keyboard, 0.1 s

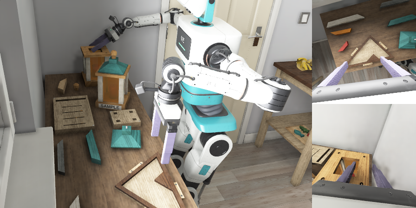R -333 625 1723, -78 57 -28, -34 0 94, 64. L 57 581 757, -6 100 -1, -22 0 97, 128. Base. Camera 816, 4 49 87, 100 -8 0

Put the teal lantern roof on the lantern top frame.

R> a1 r18 s2
